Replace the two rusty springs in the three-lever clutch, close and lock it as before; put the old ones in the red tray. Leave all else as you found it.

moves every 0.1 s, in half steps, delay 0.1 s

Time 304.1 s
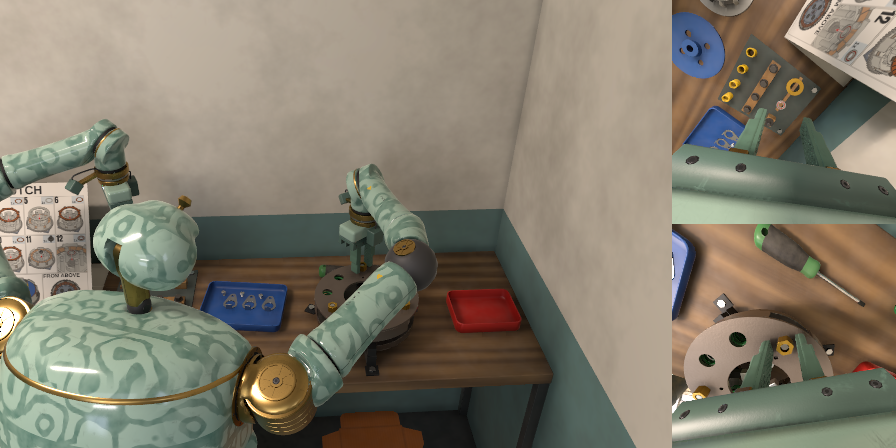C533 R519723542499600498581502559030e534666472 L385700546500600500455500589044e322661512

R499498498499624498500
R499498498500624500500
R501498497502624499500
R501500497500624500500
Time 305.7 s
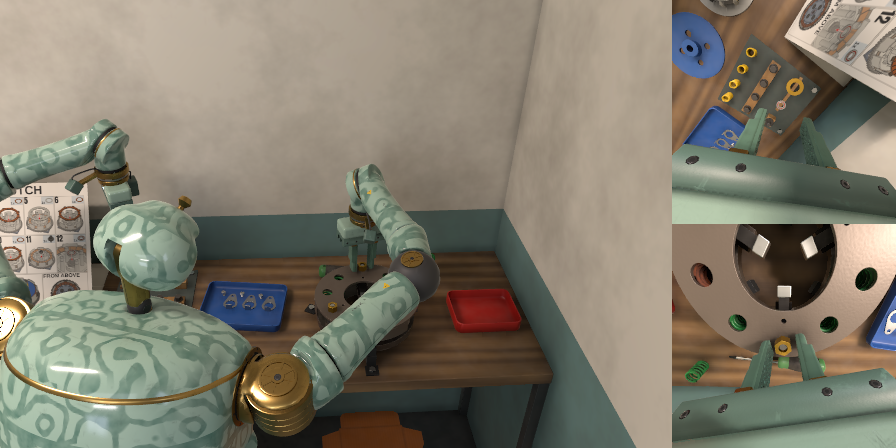C533 R519723542499600499403499476030e536673472 L385700546500600500455500589044e322661512

hold
hold
R499500498500490500470
R499500498500476500500
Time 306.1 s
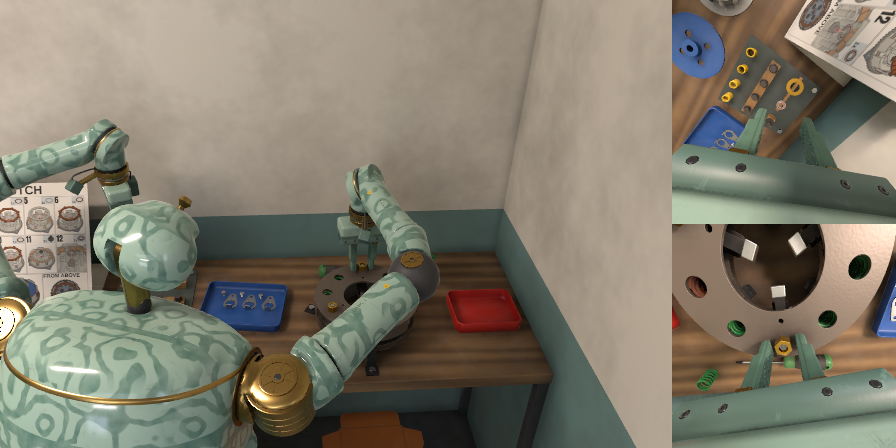C533 R519723542499600499402499481030e536673473 L385700546500600500455500589044e322661512

R499498498500440500500
R499498498500406500500
R499498498500388500500
R499498498500386500500
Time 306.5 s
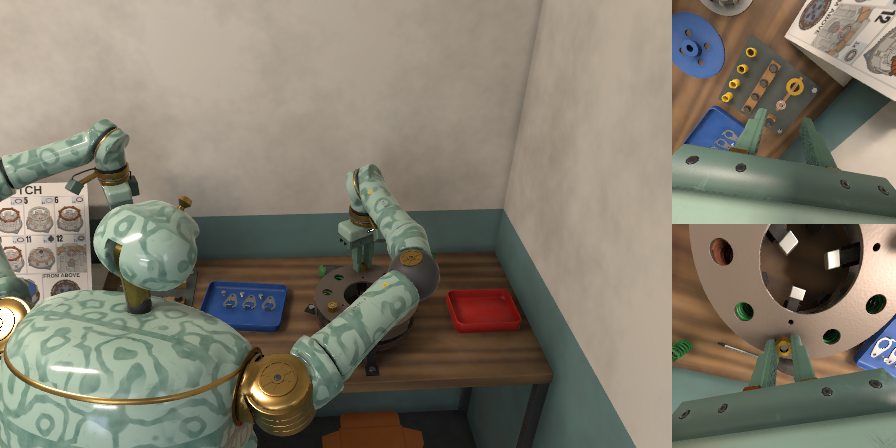C533 R519723542500600499423499436018e536672472 L385700546500600500455500589044e322661512

R499498498500384500500
R497498499500384500500
R497498499500384500500
R499498498500384500500
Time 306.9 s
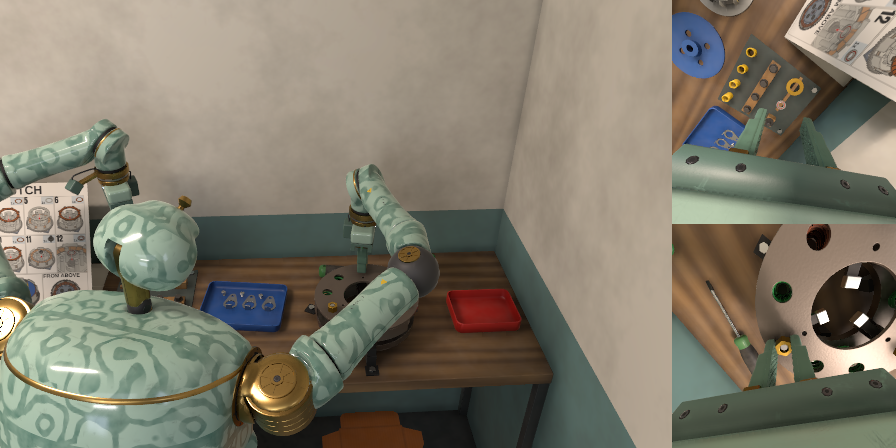C533 R519723542500600499496499400018e536670472 L385700546500600500455500589044e322661512

R499498498500384500500
R499498498500384500500
R499498498500386500500
R499498498500386500500
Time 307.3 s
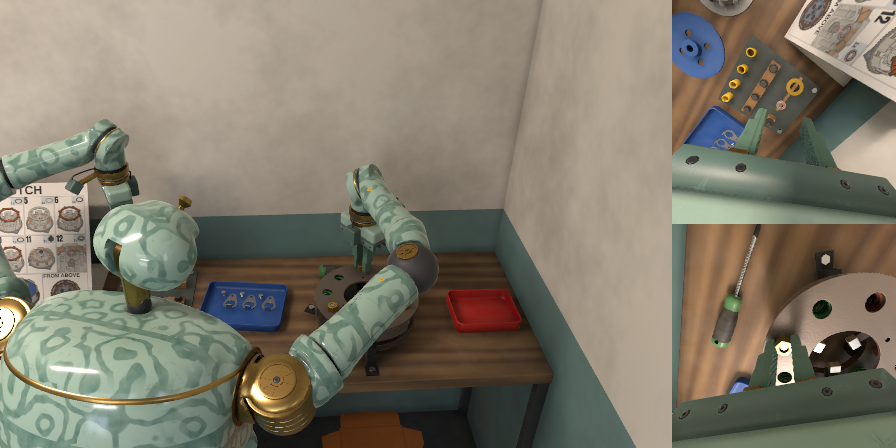C533 R519723542500600499571500430018e535669472 L385700546500600500455500589044e322661512

R499498498500384500500
R499498498500384500500
R499498498500384500500
R499498498500384500500
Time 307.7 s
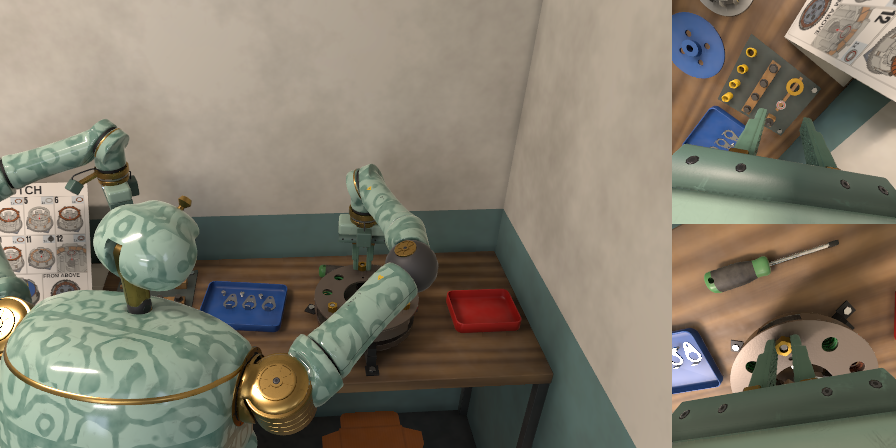C533 R519723542499600499600501506018e535667472 L385700546500600500455500589044e322661512

R499498498500384500500
R499498498500384500500
R499498498500384500500
R499498498500386500500
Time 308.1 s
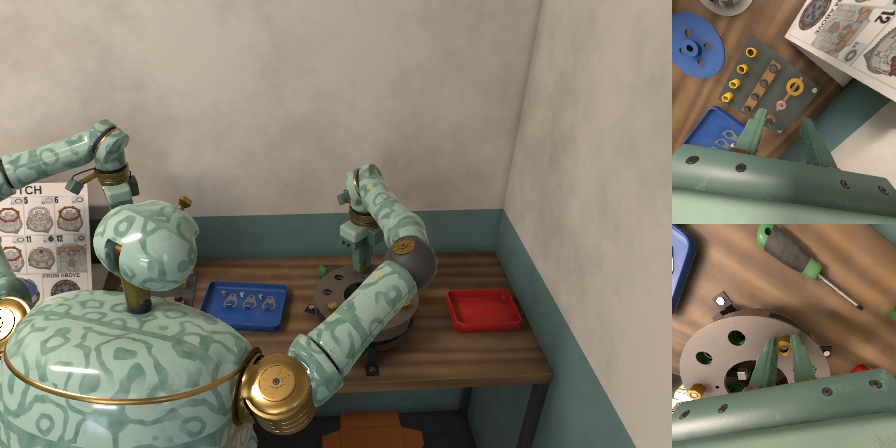C533 R519723542499600499563501578018e534666472 L385700546500600500455500589044e322661512

R499498498500386500500
R499498498500384500500
R499498498500384500500
R499498498500386500500
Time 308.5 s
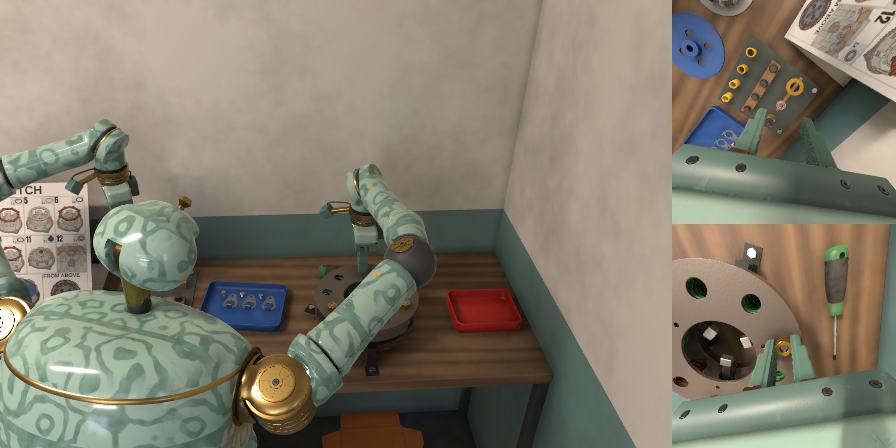C533 R519723542499600499484501599018e534665472 L385700546500600500455500589044e322661512

R499498498500400500500
R499498498500418500512
R499498498500452500500
R499498498500488500500
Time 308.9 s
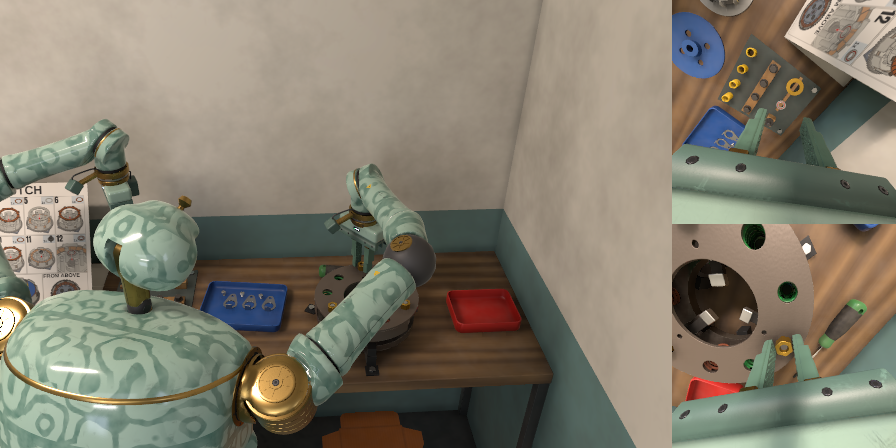C533 R519723542499600499427500568030e534664472 L385700546500600500455500589044e322661512

R499498498500544500500
R500498500500594500500
R500498500500620500500
R499500498500624500500
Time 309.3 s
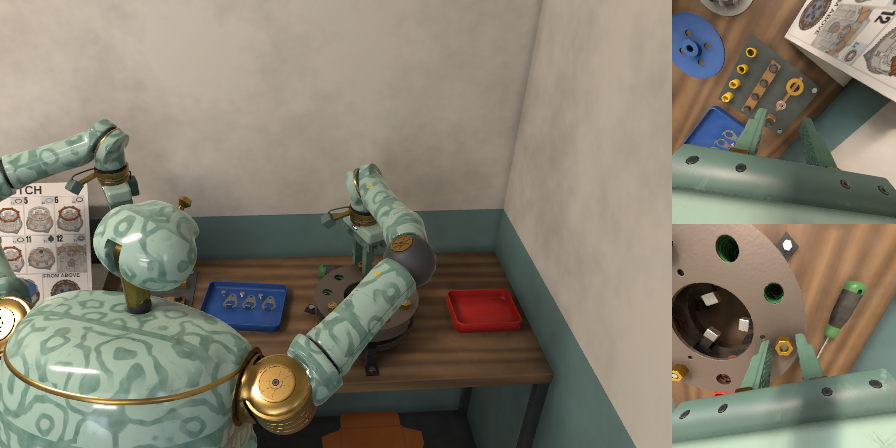C533 R519723542499600499460501592030e534664472 L385700546500600500455500589044e322661512

R499500498500624500500
R499498498500624500500
R502498499500626500500
R502498499500626500500
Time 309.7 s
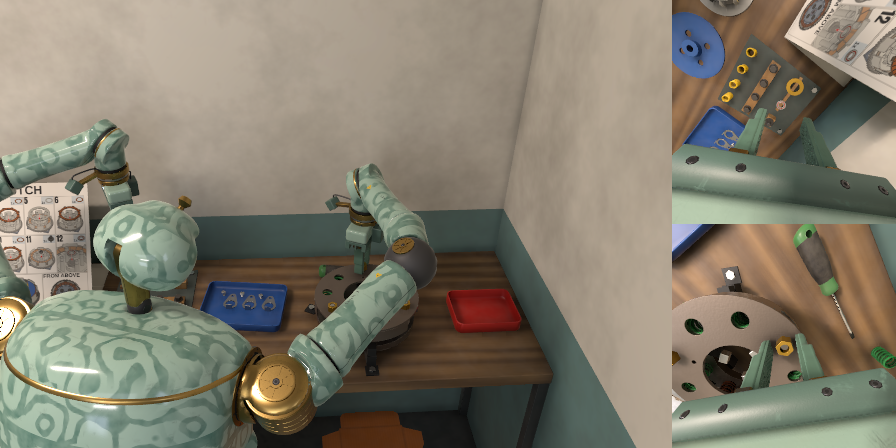C533 R519723542499600499547502588030e534665472 L385700546500600500455500589044e322661512

R499498498500624500500
R499500498500624500500
R499500498499624498500
R499498498500624500500
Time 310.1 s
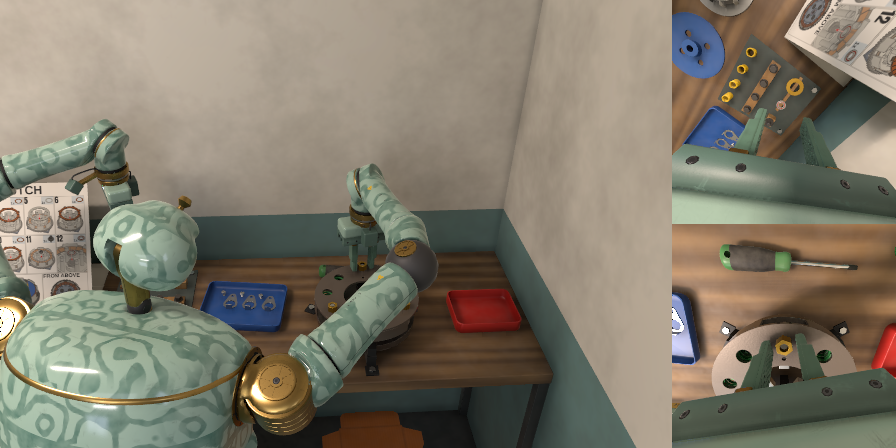C533 R519723542499600499598501518030e535667472 L385700546500600500455500589044e322661512

R499498498500624500500
R499498498500624500500
R500500500499624498500
R498498501500624500500
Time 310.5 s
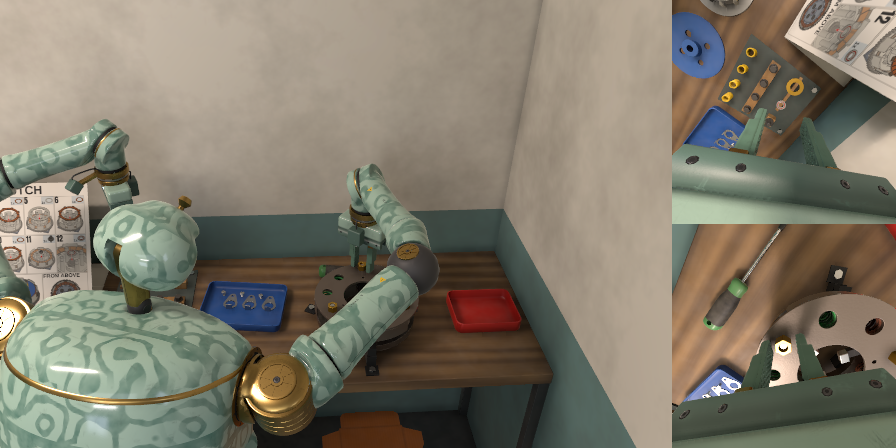C533 R519723542499600499568499426030e535669472 L385700546500600500455500589044e322661512

R499498498500624500500
R499500498500624500500e500500500
R499500498500624500500
R499498498500624500500
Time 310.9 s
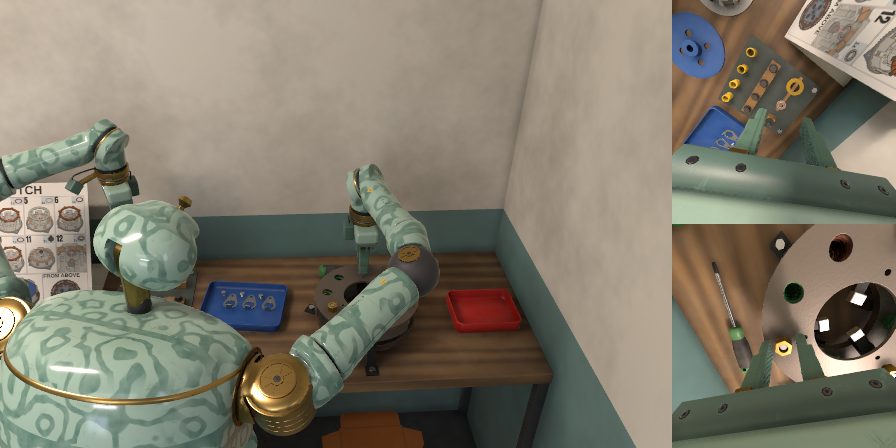C533 R519723542499600499496499400030e536670472 L385700546500600500455500589044e322661512

R499500498498624501500
R500498500500624500500
R500498500500624500500
R499498498500616500500
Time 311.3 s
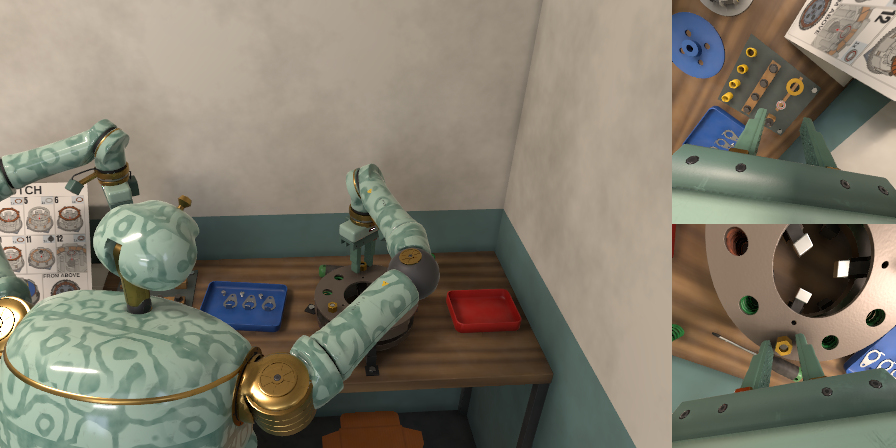C533 R519723542499600499419499441030e536672472 L385700546500600500455500589044e322661512

R499498498500574500500
R499500498500528500500
R499500498500504500500
hold
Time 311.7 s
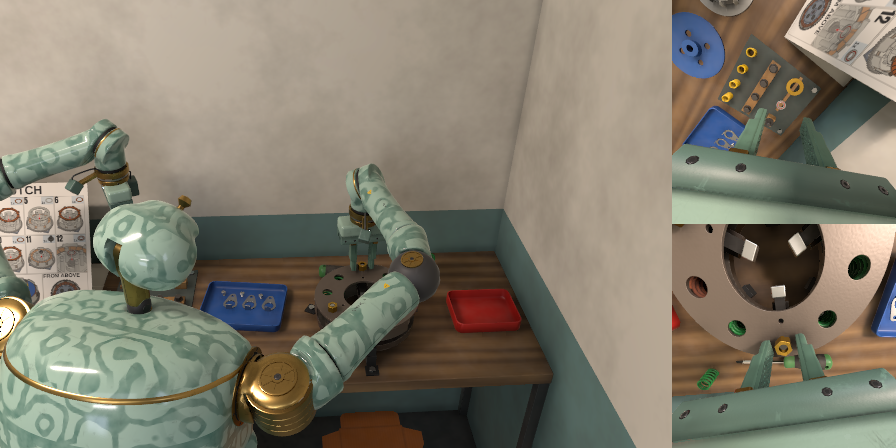C533 R519723542499600499402499481030e536673472 L385700546500600500455500589044e322661512

R499498498500498500470
R500498500500490500500
R497498499500476500500
R497498499500440500500
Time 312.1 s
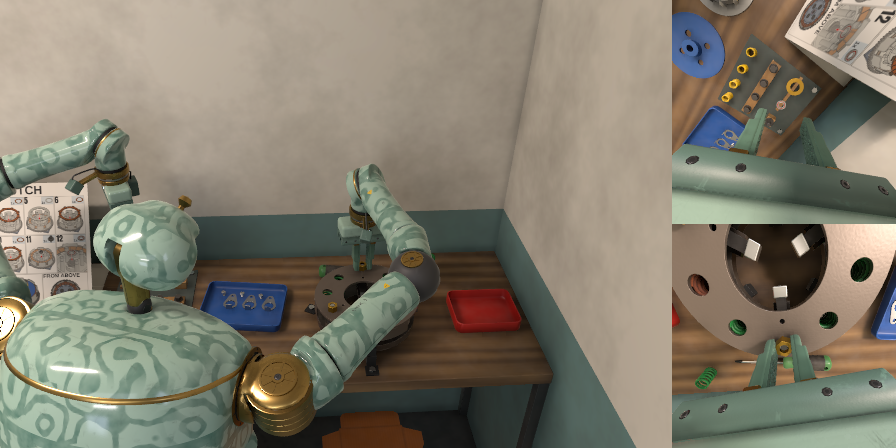C533 R519723542500600499403499477018e536673472 L385700546500600500455500589044e322661512

R499498498500406500500
R497498499500388500500
R497498499500384500500
R497498499500384500500
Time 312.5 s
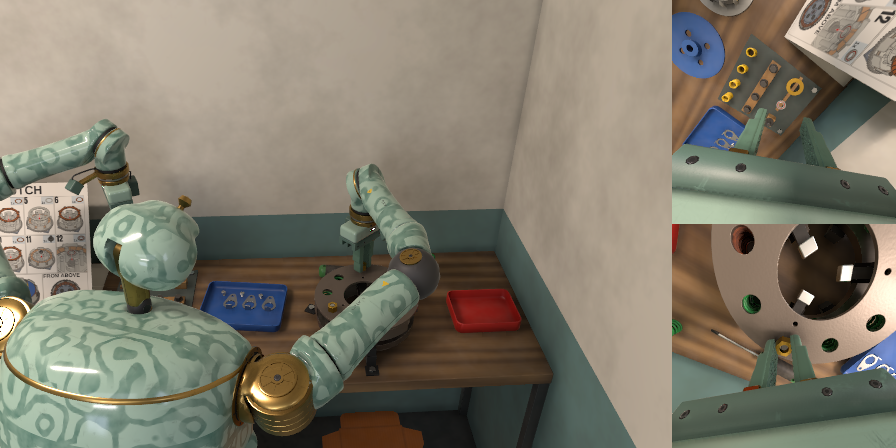C533 R519723542500600499438499422018e536672472 L385700546500600500455500589044e322661512

R497498499500384500500
R497498499500384500500
R497498499500384500500
R497498499500384500500
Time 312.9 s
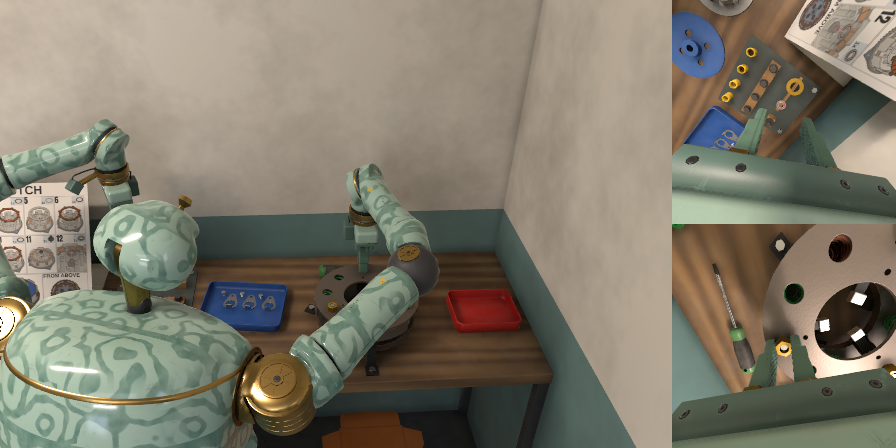C533 R519723542500600499516499401018e536670472 L385700546500600500455500589044e322661512

R497498497500384500500
R497498497500384500500
R497498497500384500500
R497498497500384500500
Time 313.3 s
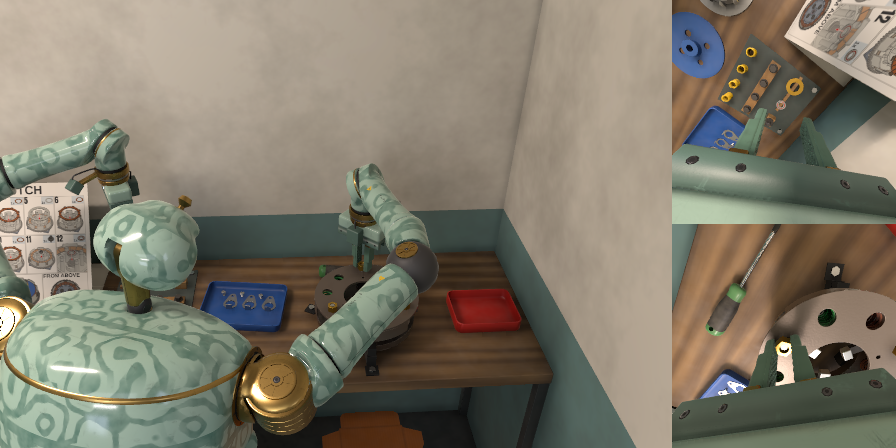C533 R519723542500600499584500446018e535668472 L385700546500600500455500589044e322661512

R499498496498384501500
R499498496498384501500
R499498496500384500500
R499498496500384500500
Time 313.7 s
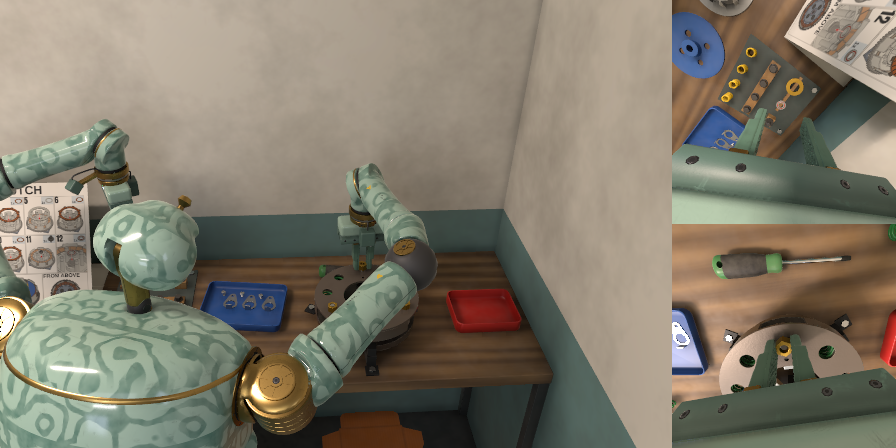C533 R519723542500600499596501526018e534666472 L384700546500600500455500589044e322661512

R499498496498384501500
R499498496498384501500
R499498498500384500500
R501498497500386500500
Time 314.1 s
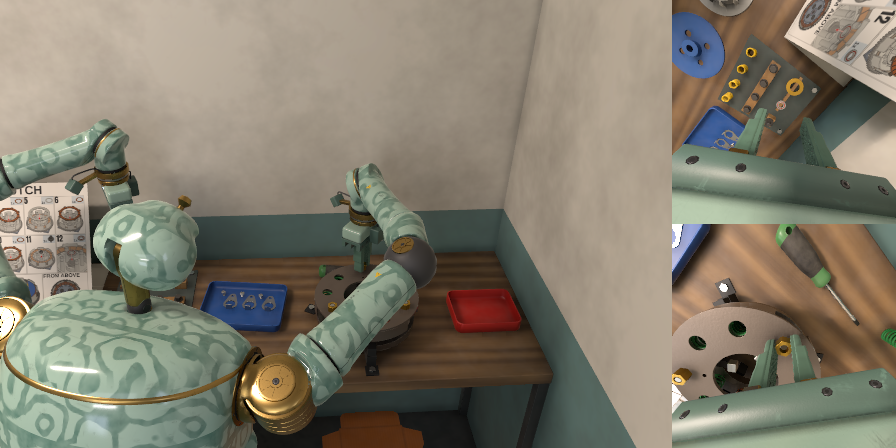C533 R519723542499600499535501594018e534665472 L385700546500600500455500589044e322661512

R501498497500386500500
R501498497500384500500
R501498497500386500500
R499498498500400500500
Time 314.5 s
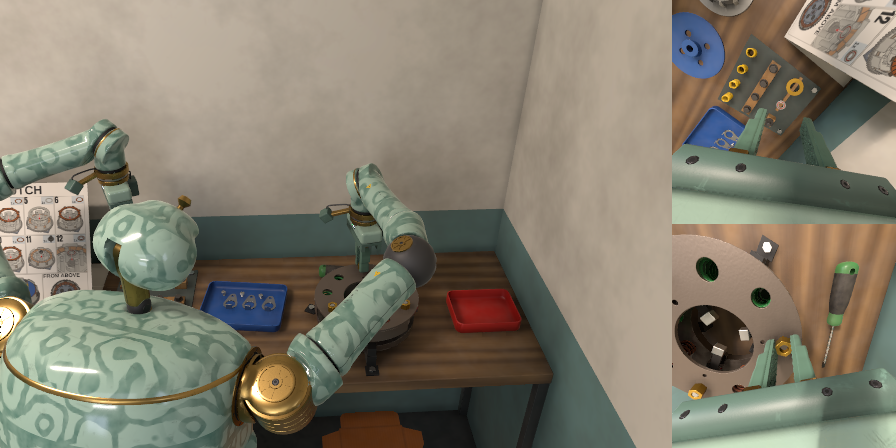C533 R519723542499600499464501593018e534664471 L384700546500600500455500589044e322661512

R499498498500420500512
R499498498500452500500
R500498500500488500500
R500498500500544500500
